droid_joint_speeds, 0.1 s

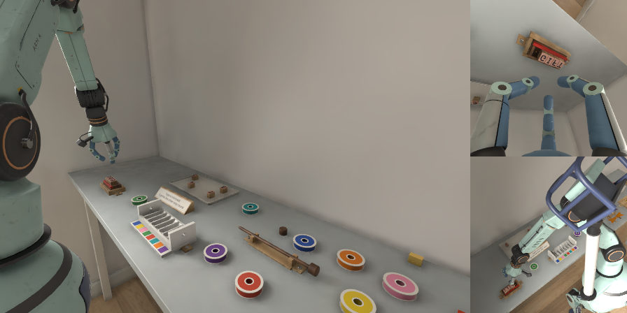R joints -63 27 109 -21 22 -13, 240 497 141, 17 30 -94, -6 95 30, 34, tips 0 -25 146, 22 13 146, -21 12 146. Torso joints 269. Base. Camera 48 -498 372, 62 74 -26, 76 -65 -2

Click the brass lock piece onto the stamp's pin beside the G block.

[0.01, -0.04, 0.04, 0.01, -0.02, -0.01, 0.76, 0.000, 0.000, 0.000, 0.000, 0.000, 0.000, 0.000, 0.000, 0.000, 0.000, -0.001, -0.031, 0.00]
